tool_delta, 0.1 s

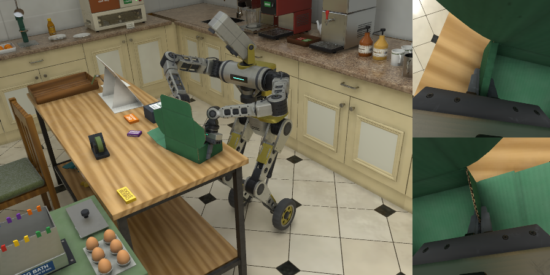R -233 957 1817, -25 94 -25, -71 0 70, 2. L -77 961 1642, -25 94 -25, -71 0 70, 9. Base. Camera 1781, -4 46 88, 100 8 0

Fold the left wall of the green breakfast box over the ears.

R498501504500499500498 L503501500500502501499 B500500500
